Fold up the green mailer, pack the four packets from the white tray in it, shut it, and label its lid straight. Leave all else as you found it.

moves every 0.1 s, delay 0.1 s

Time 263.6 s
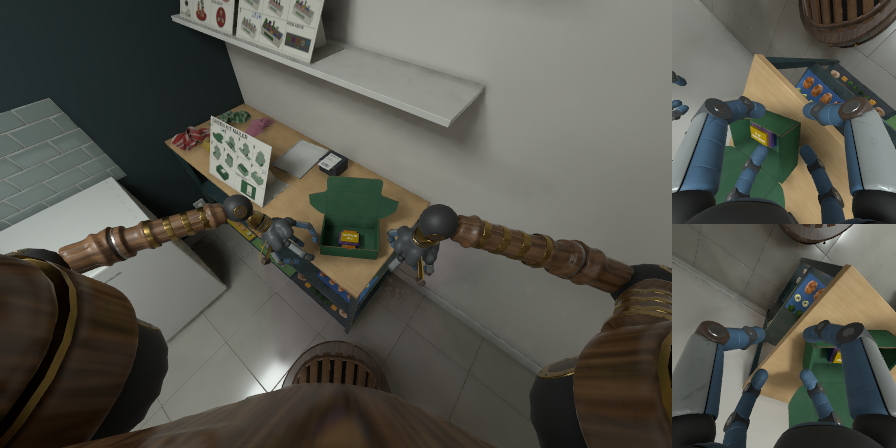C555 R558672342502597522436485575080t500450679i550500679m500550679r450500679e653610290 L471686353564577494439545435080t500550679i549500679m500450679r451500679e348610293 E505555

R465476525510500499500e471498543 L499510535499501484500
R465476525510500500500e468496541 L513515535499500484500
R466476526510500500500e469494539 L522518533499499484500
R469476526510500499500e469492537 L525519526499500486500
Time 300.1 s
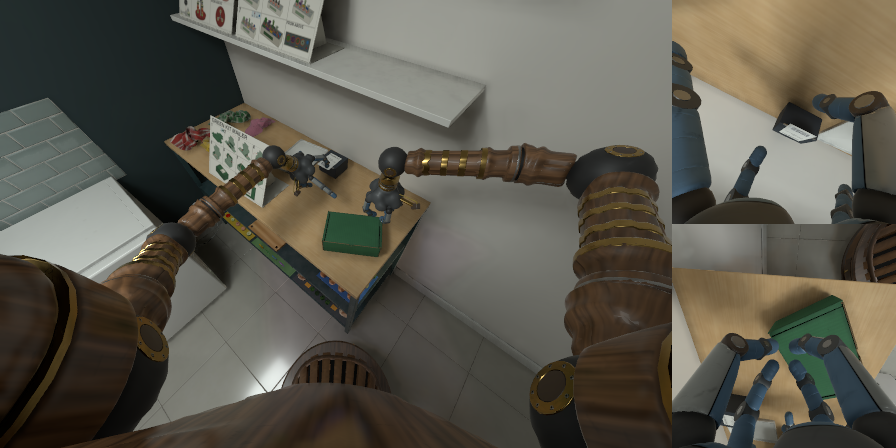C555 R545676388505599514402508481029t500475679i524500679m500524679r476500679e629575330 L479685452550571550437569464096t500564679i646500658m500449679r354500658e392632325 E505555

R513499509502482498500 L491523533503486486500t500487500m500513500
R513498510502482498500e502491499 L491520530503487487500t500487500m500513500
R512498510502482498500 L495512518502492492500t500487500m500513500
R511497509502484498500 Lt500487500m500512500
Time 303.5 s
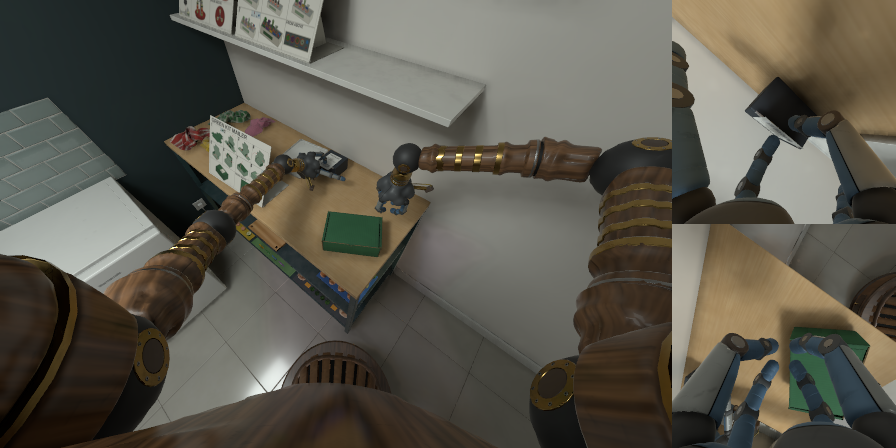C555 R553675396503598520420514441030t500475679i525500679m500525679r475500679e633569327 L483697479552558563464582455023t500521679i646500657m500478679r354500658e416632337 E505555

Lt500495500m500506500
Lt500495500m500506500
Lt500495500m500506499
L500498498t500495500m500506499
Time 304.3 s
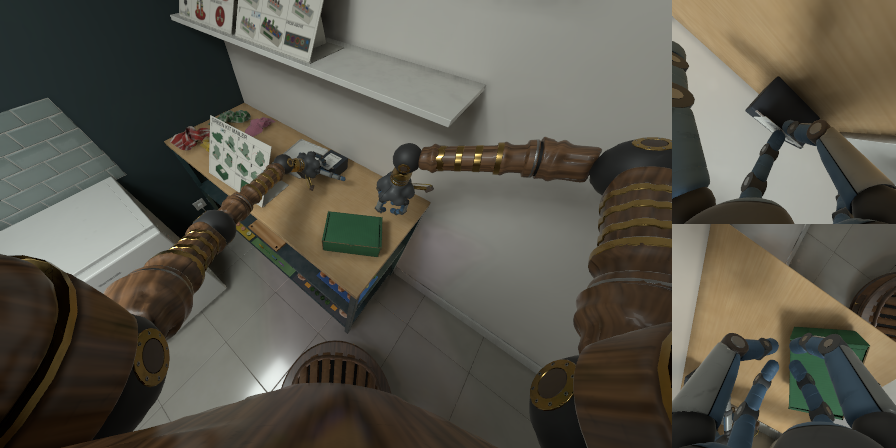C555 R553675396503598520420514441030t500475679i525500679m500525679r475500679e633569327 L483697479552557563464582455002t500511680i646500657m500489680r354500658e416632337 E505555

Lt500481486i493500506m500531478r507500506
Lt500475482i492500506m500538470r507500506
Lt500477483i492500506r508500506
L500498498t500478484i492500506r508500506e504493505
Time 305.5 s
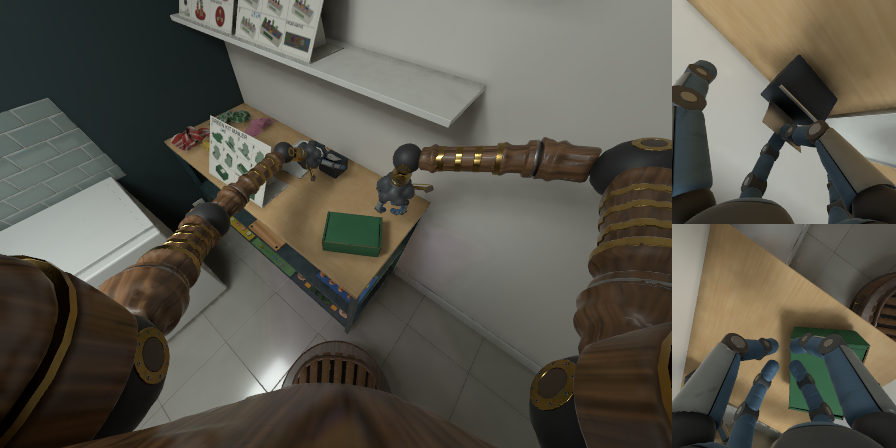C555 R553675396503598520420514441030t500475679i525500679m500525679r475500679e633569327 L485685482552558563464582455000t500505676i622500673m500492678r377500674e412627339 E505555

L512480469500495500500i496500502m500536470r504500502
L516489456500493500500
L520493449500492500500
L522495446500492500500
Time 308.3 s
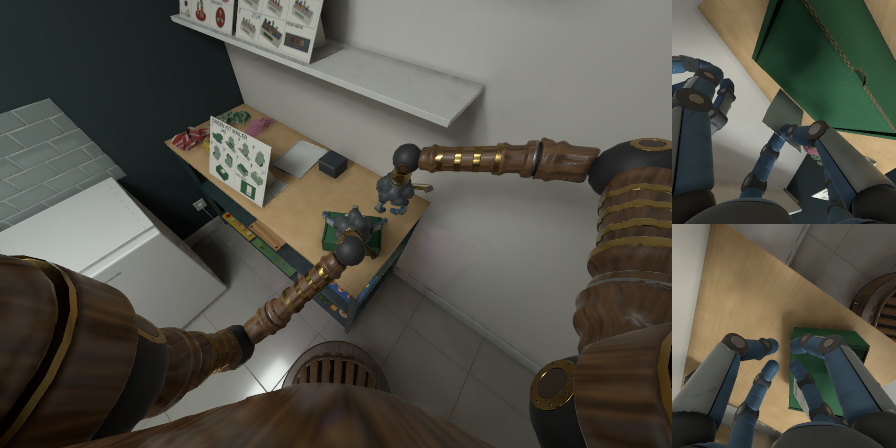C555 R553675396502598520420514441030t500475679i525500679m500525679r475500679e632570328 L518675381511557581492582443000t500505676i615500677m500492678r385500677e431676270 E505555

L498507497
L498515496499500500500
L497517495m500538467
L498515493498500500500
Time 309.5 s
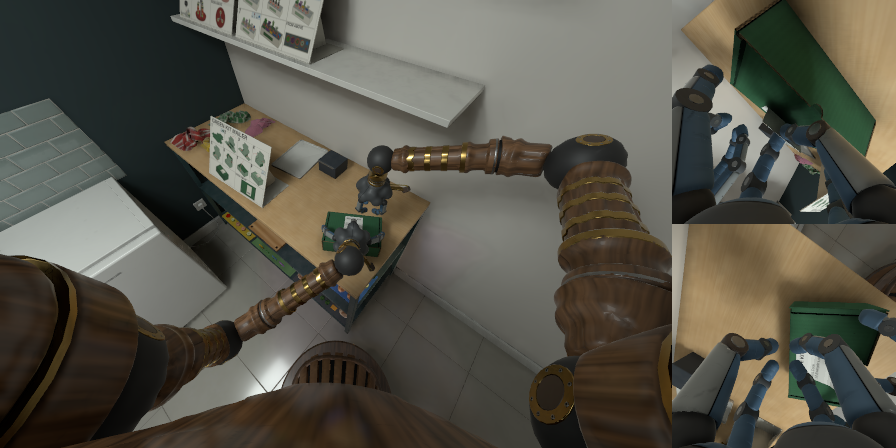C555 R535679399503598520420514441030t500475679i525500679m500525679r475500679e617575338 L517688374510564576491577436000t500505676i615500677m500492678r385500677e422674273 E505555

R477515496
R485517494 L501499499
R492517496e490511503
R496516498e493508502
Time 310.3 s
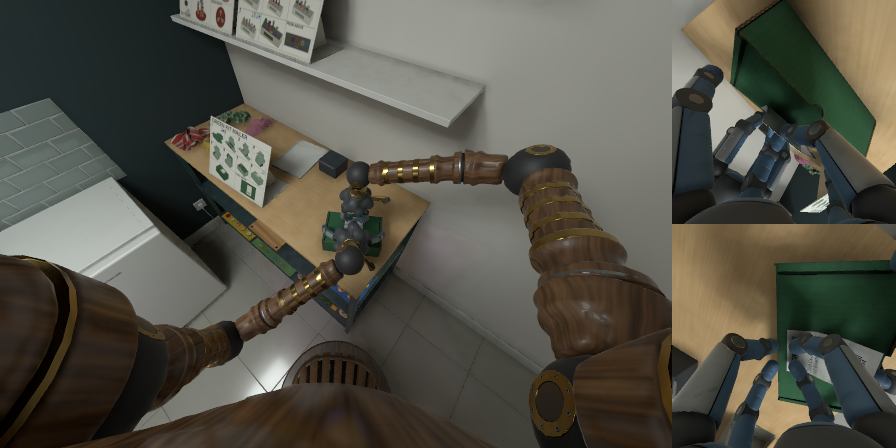C555 R520692398503598521421515441028t500475679i523499678m500523678r475500679e606584343 L517687374510564576491577436000t500505676i615500677m500492678r385500677e423674273 E505555

R501506500
Ri504502503m501504503
Rm501505503 Lt500488492m500531475
Ri505503504 Lt500496498m500511493
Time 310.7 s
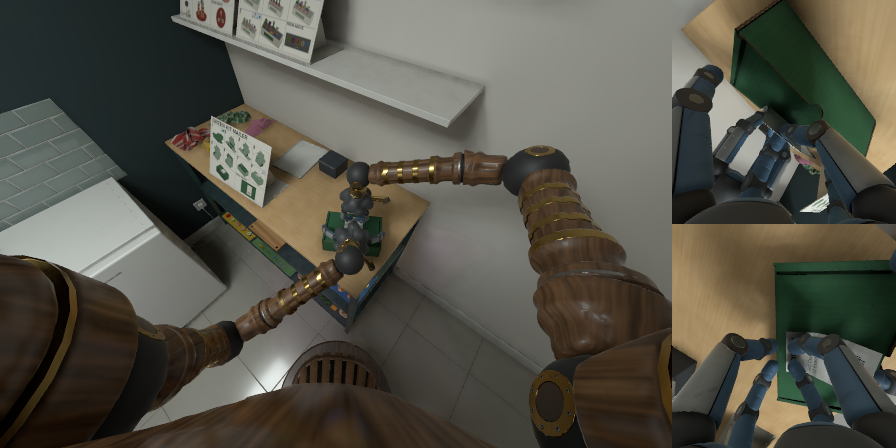C555 R520692398503598520421514441027t500475679i522499677m499522677r475500679e606584343 L517687374510564576491577436000t500505676i615500677m500492678r385500677e423674273 E505555

Ri506503504m501506504 Lt500501500m500499500
Lt500501500m500499500
Ri507503504m501507504 Lt500502500m500499500
Ri508503504m501507504 Lt500502499m500498499
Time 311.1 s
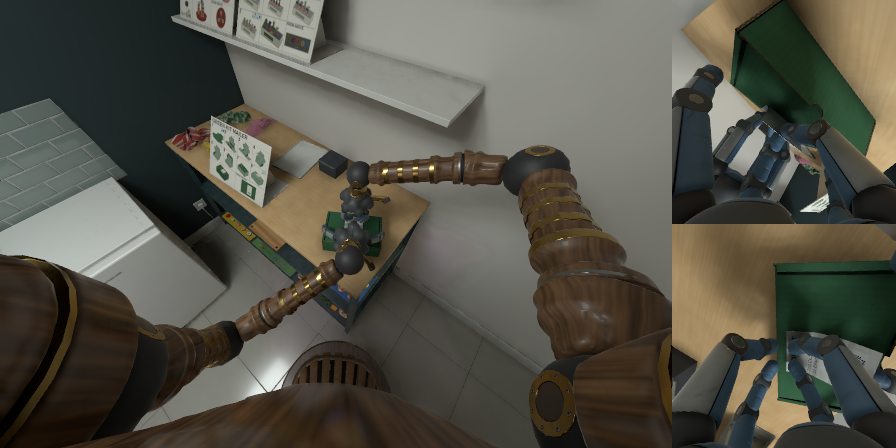C555 R520692399503598520421514441028t500475679i522499678m499522678r475500679e606584343 L517687374510564576491577436000t500507676i615500677m500490678r385500677e423674273 E505555

Rm501508504 Lt500507500i507500497m500494499r493500497
Ri509503504 Lt500513501i517500491m500490500r481500490
Rm501508504 Lt500514502i517500491m500491501r480500489
Ri510503504m501509504 Lt500512502i516500490r481500488
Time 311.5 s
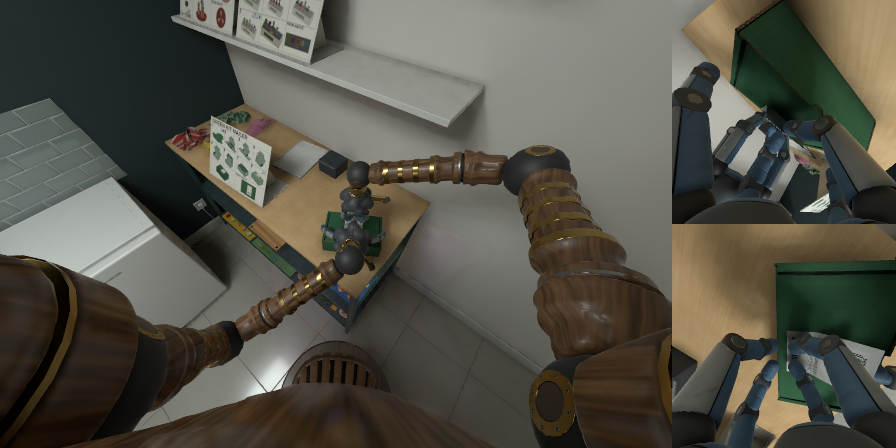C555 R520692399503598520421514441028t500475679i522499678m500523678r475500679e606584343 L517687374510564576491577436006t500512676i619500676m500487677r381500675e423674273 E505555

Li515500489m500497501r487500490
Rm501509505 Lt500503501i512500491r491500493
Ri510503505m501510505 Lt500500501r496500496
Ri511503505m500510505 Lt500499500i503500497r495500496
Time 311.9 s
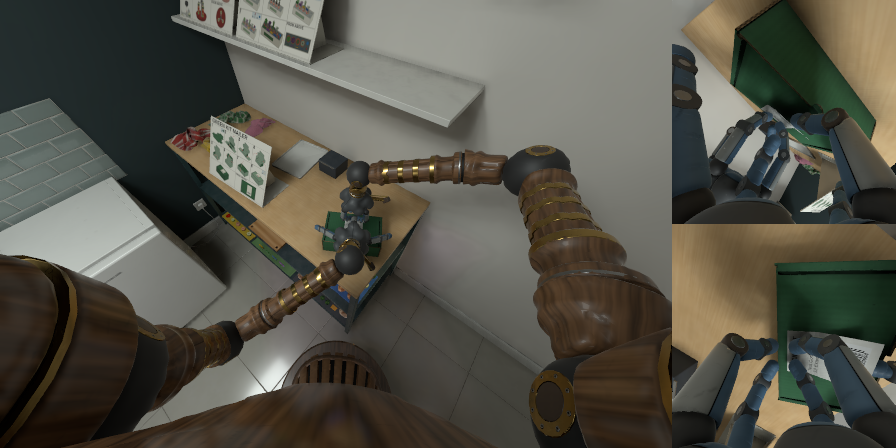C555 R520692399502598520421514441028t500475679i523500678m501523678r475500679e606584343 L517687374510564576491577436028t500527679i643500661m500480678r359500662e423674273 E505555

Lt500497500r495500496
Rm500511505 Lt500497500i503500497
Ri511503505 Lt500496500r499500499
Ri512503505 Lr499500499
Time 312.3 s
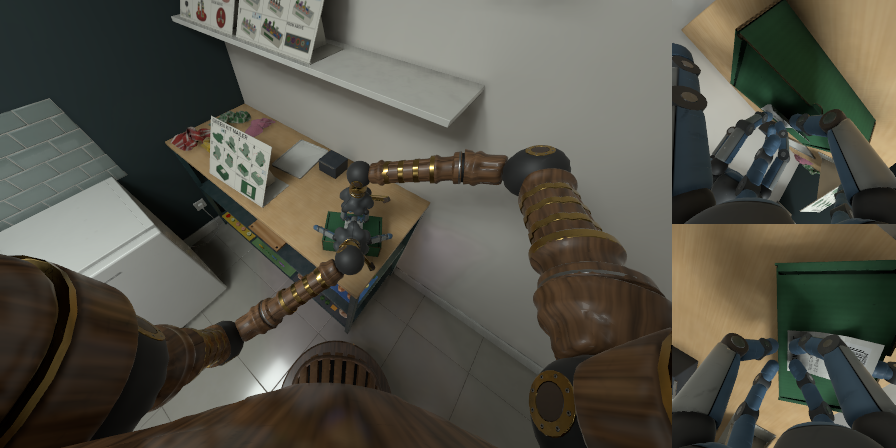C555 R520692399502598520421514441028t500475679i523500678m501523678r475500679e606584343 L517687374510564576491577436026t500525679i642500661m500479678r355500658e423674273 E505555

Rm499512505 L500499501t500497499
Li504500496r498500498
Ri513503505
Rm499513505
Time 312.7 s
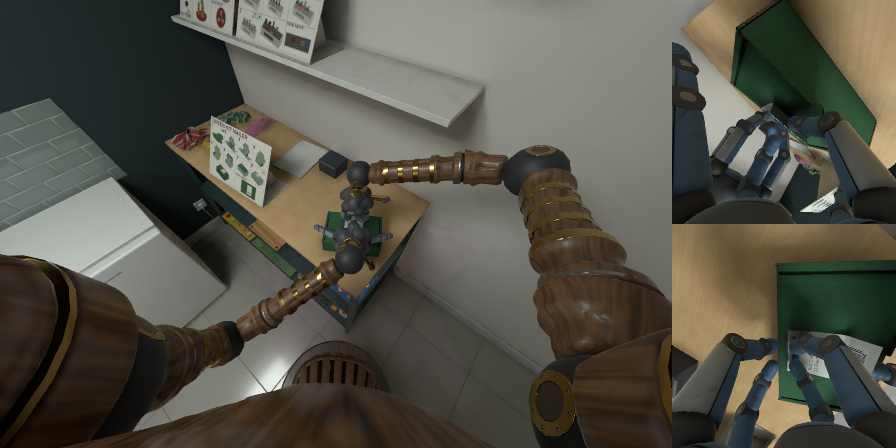C555 R520692399502598521421514441029t500475679i523500678m501523678r475500679e606584343 L517687375510564576491577436022t500521679i643500660m500479678r356500659e424675273 E505555

Li503500497
L499500498r497500497
Ri514503506m498513506 L499500495499500500500i503500497
L499500493
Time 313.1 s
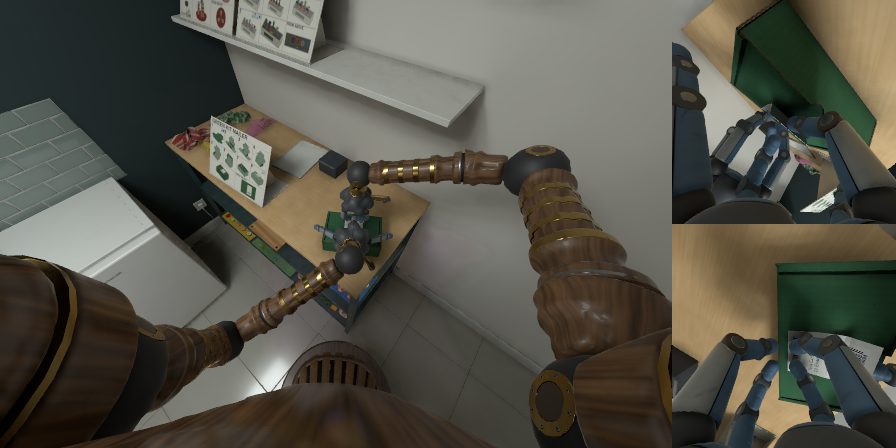C555 R521692399502598521421514441029t500475679i523501678m501524678r475500679e606584343 L517687374510564576491577436022t500521679i643500661m500479678r356500660e423674273 E505555

Ri514502506 L499500493499500500500
Ri515502506m498513506 L499499491498500500500i503500497
L499498490
Rm498512505 L499498489
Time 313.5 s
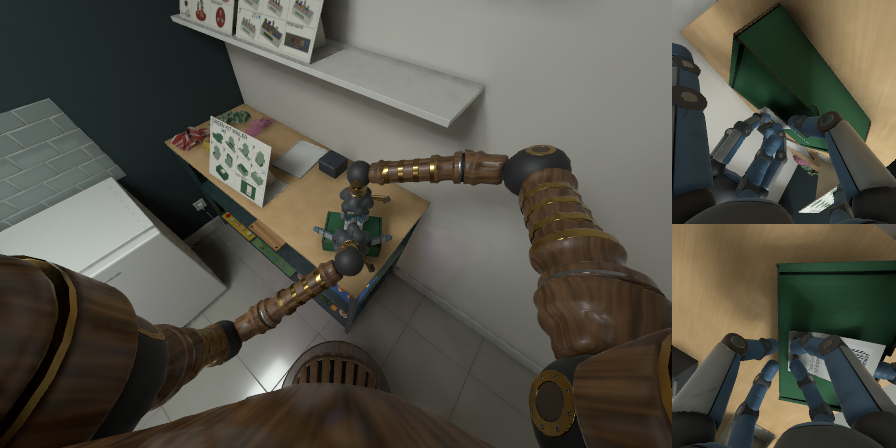C555 R520692398502598520421514441031t500475679i525501679m501525679r475500679e606583343 L517688372510566575491575435023t500522680i642500661m500479678r356500660e422674273 E505555

Ri513500505m497510504 L499498489498500500500i503500497
Ri509499504m497508503 L499497490
Ri508498503 Lt500498498i503500497
Ri508497503m496507503 Lt500499499i503500497
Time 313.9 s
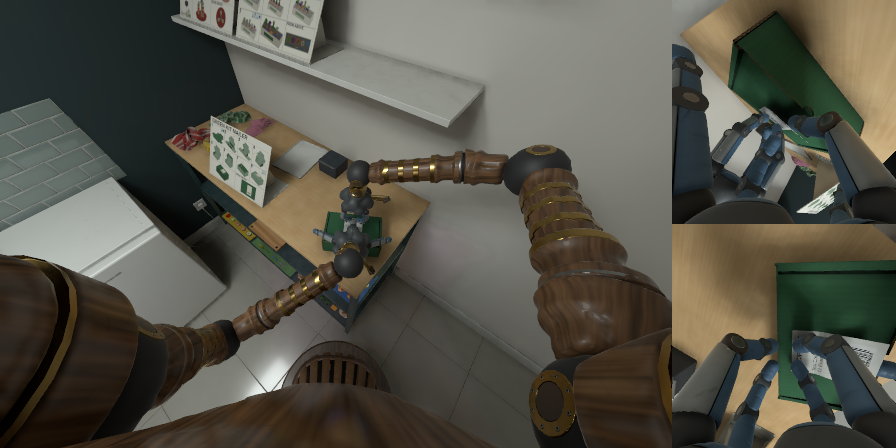C555 R520691398502598520421514440033t500475679i528503680m501527680r475500679e606583343 L517688370510567574491574434022t500521679i640500663m500479678r356500660e421674274 E505555

Ri508497503m497507503 Li506500495
Ri508497503m497507503
Ri507497503 Lt500500501i507500493
Rm497507503 Li503500497
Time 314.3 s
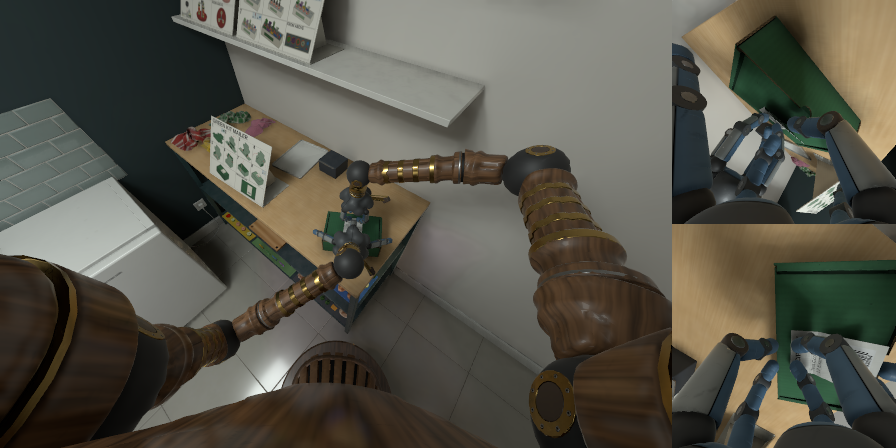C555 R520692399502598520421514440031t500475679i527501679m500526679r475500679e606584344 L517687369510567573491574434021t500520678i643500660m500479678r356500660e421674274 E505555

L500501501i502500498
Ri506497504m498506503
Li504500496
hold
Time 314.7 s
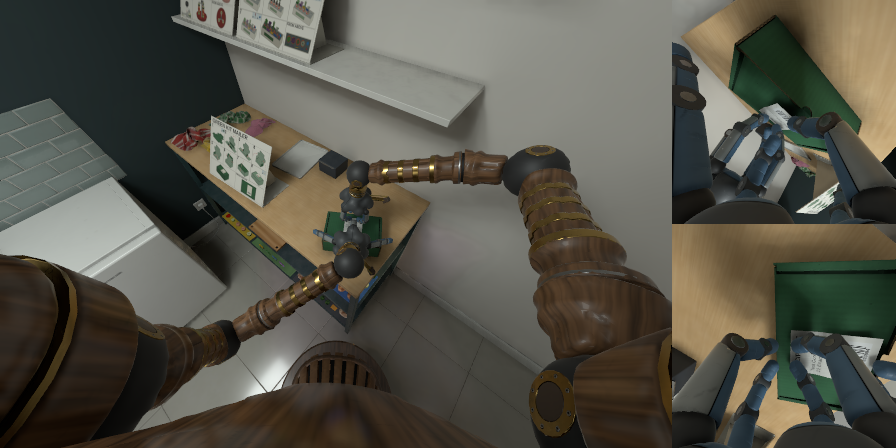C555 R520692398502598520421514440031t500475679i527501679m500526679r475500679e606584344 L517688369510567573491574433021t500520679i643500660m500479678r356500660e422674274 E505555

Ri506496503m498506502
Ri506496503m498505502 L499499498t500503500i503500497m500497501
Rm499505502 L498498488t500509500m500492501
L495497478m500491500e486497501
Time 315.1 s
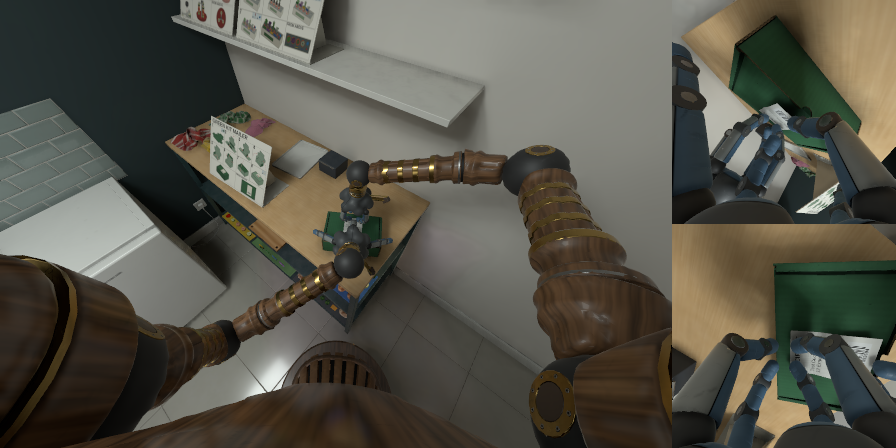C555 R520692398502598519421514441031t500475679i526501679m499526679r475500679e606584344 L517687369510567573491574433023t500521679i643500661m500479679r356500660e421674274 E505555

Ri505495503 L488495475i503500497
R502507502m499504502 L480493477501500500500m500497500
L469491482
Ri505495503 L460489486501500500500i503500497
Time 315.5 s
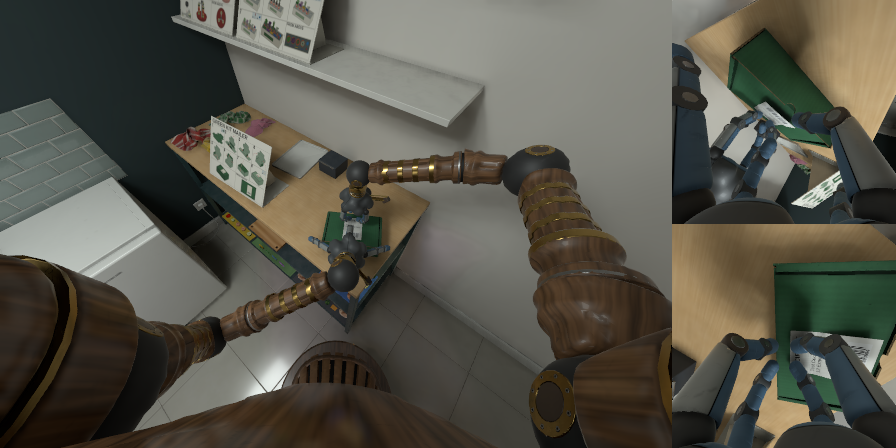C555 R520692399502598519421514441032t500475679i525501679m499526679r475500679e606584344 L512685359511566574491575435039t500529679i642500662m500471679r356500660e410671276 E505555

R501506501m499503502 L456490491e451478501
R501506500 L454492498i503500497e454477496
R501506494m499503502 L454494506498499501500i503500497
R500506488 L455496513497499501500i503500497
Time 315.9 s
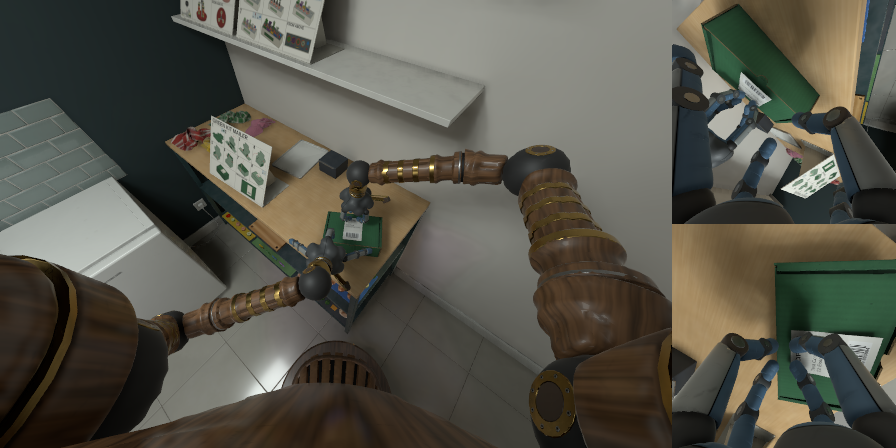C555 R520692398503598520421514441031t500475679i525499679m500525679r475500679e606584343 L493681355511565575491576436039t500529679i640500663m500470679r356500660e388661277 E505555

R499505483i507499504 L456498518497500501500i507500494
R499504478i509501504m503506504 L456498520497500501500
R499504477i510502504m504507504 L458497522497500501500i508500493
R499504477m504508504e501502499 L461496525496500500500i503500497
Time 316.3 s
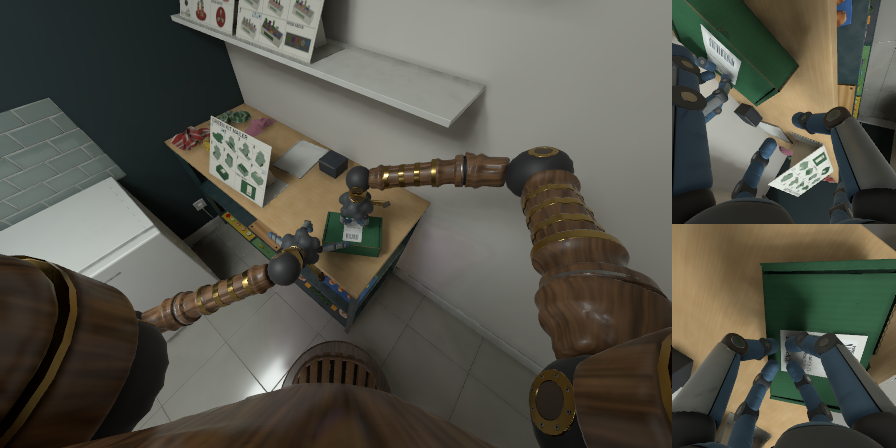C555 R520692392503598521421515441028t500475679i522494678m497522678r475500679e608584342 L473680362510569572491573432039t500529679i643500660m500470679r356500660e371650273 E505555

R498504478i510503504m505509504 L465494530496500500500
R498505478i510504504 L468493534497500501500
R498505477i510505504m505510504 L472492537497500501500
R499505477i509506504 L475490539496500501500
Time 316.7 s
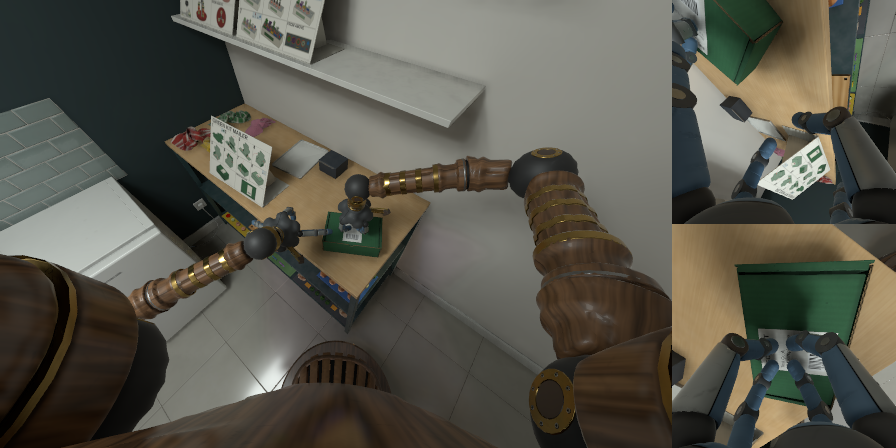C555 R519692384503598521421515441028t500475679i524494679m499522679r475500679e610584341 L457679375510573568490569428039t500529679i646500657m500470679r356500660e362641274 E505555

R499505477i509507504m504510504 L476489540496500501500
R499503478i509508503m504510503 L478490538497500500500
R502492485i509508503e502494500 L486493523
R507481492i509507503m503510503
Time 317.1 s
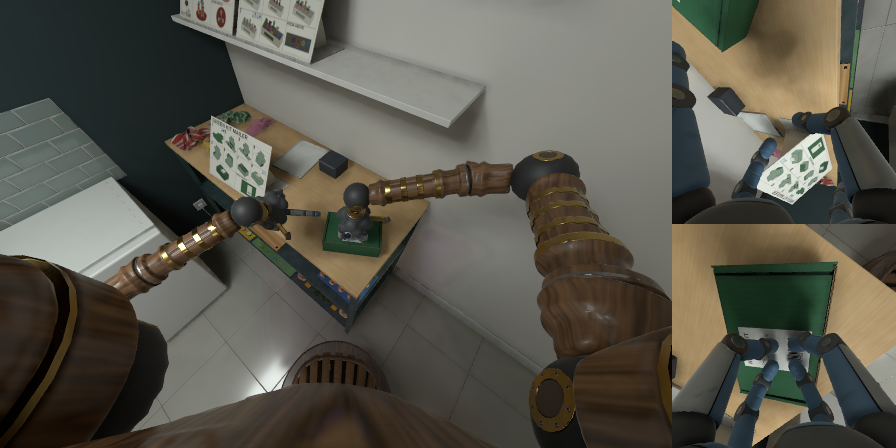C555 R518692375503598521421515441029t500475679i525498679m501524679r475500679e611585340 L446675392509577563490564424039t500529679i646500657m500470679r356500660e359633283 E505555

R514475496i500501500m499500500 L501498498
R521475496i494497498m497494498
R530480496i493496497m497493497
R538484496i494497498m498495498
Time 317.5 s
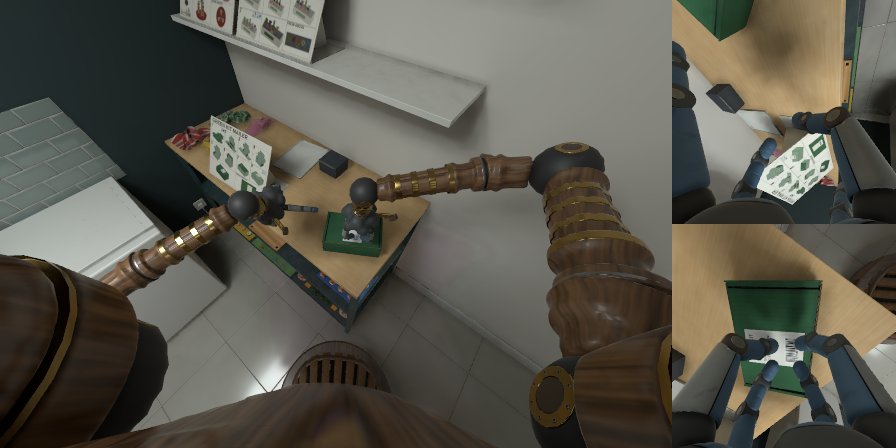C555 R523683373503598521421515441035t500475679i530503681m502530681r475500679e617578338 L445674394509577563490564424039t500529679i646500657m500470679r356500660e359632284 E505555

R543486496i497499499e533482479
R545486495e532481477
R545487494e533483474
R545487495e532483473
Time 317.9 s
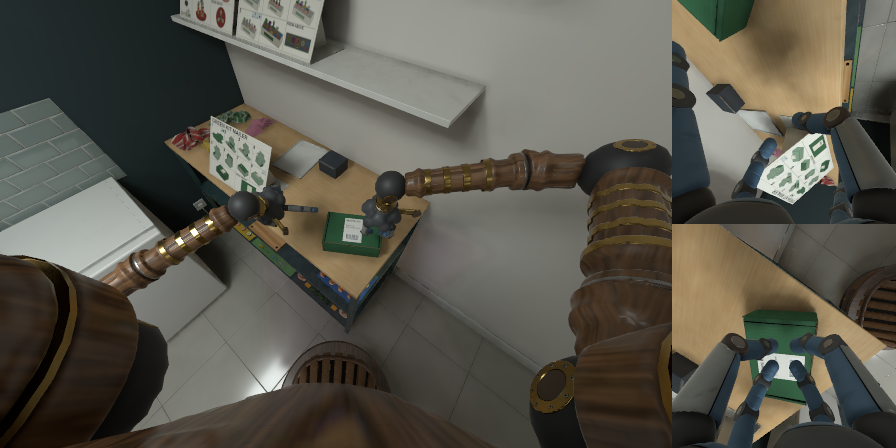C555 R541677372503598521421515441031t500475679i525500679m500525679r475500679e632571328 L445674394509577564490564424039t500529679i646500657m500470679r356500660e358633283 E505555

R546487495
R545487495
R546487495
R542488495
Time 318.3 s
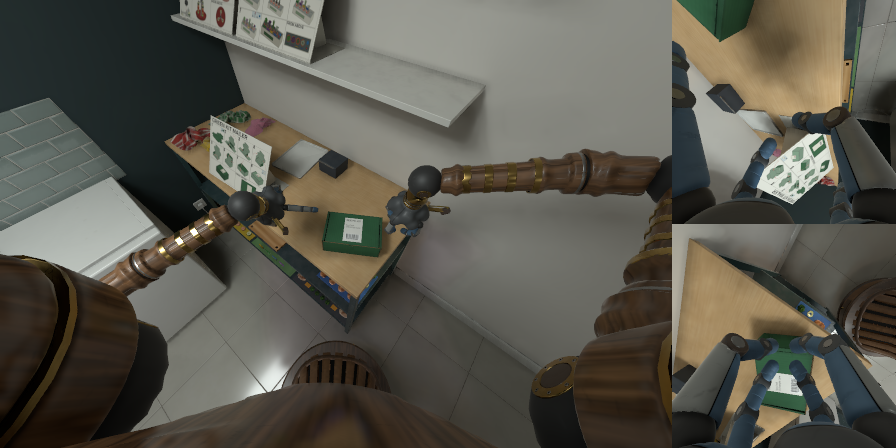C555 R561671370503598521421515441030t500475679i525500679m500525679r475500679e647563315 L445674394509577564490564424039t500529679i646500657m500470679r356500660e358632284 E505555

R526492497
hold
hold
hold
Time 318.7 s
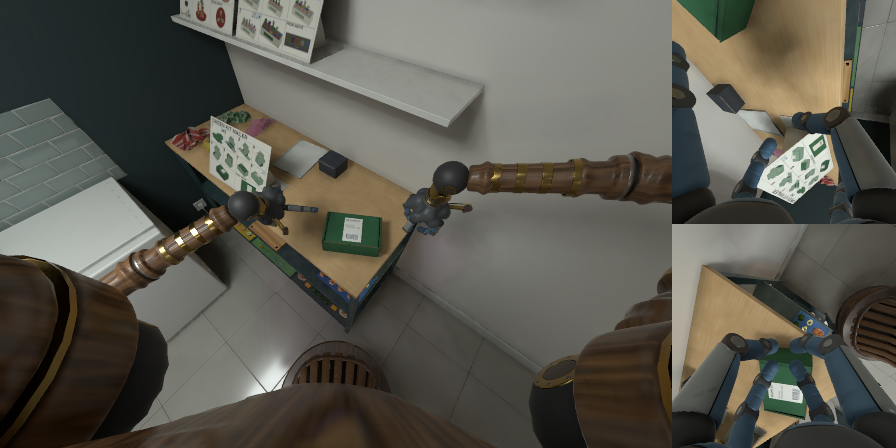C555 R572667369502598521421515441030t500475679i525500679m500525679r475500679e654559306 L445674395509577564490564424039t500529679i646500657m500470679r356500660e358632284 E505555

hold
hold
L500499497
L500499497
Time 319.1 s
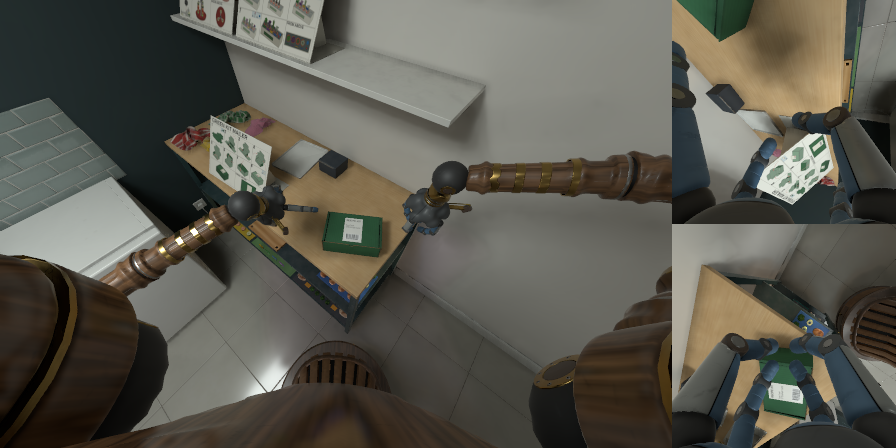C555 R572667369503598521421515441030t500475679i525500679m500525679r475500679e654559305 L445674394509577564490564424039t500529679i646500657m500470679r356500660e358632284 E505555

L500499498
hold
hold
hold
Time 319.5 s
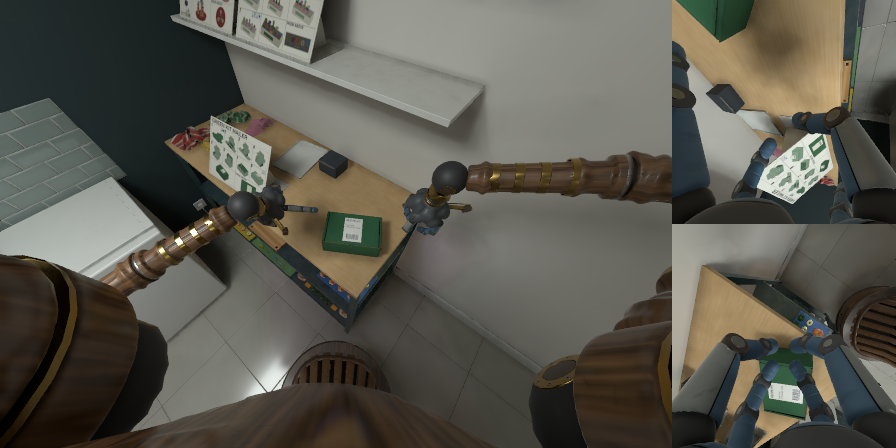C555 R572667369503598521421515441030t500475679i525500679m500525679r475500679e654559306 L445674394509577564490564424039t500529679i646500657m500470679r356500660e358633284 E505555

hold
L500499498
hold
hold
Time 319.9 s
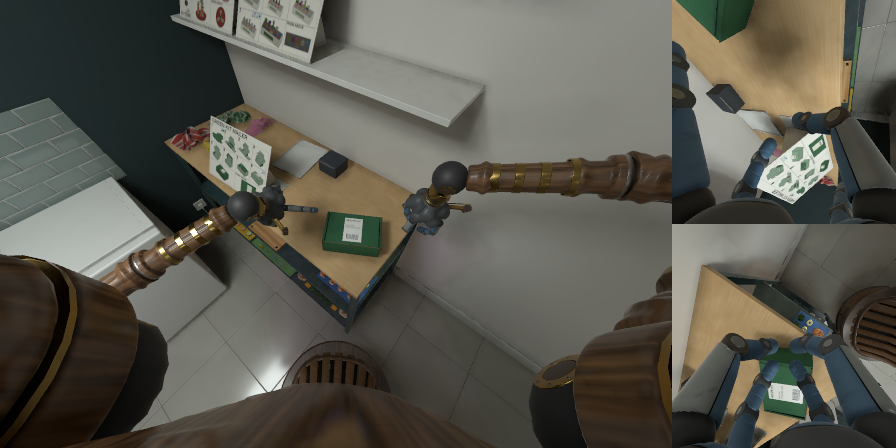C555 R572667369503598521421515441030t500475679i525500679m500525679r475500679e654559306 L445674394509577564490564424039t500529679i646500657m500470679r356500660e358633283 E505555

hold
hold
hold
hold
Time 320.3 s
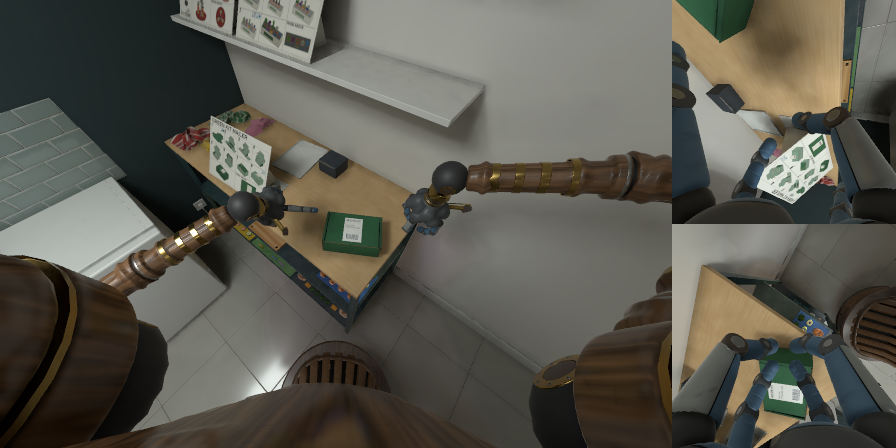C555 R572667369503598521421515441030t500475679i525500679m500525679r475500679e654559306 L445674394509577564490564424039t500529679i646500657m500470679r356500660e358633283 E505555

done
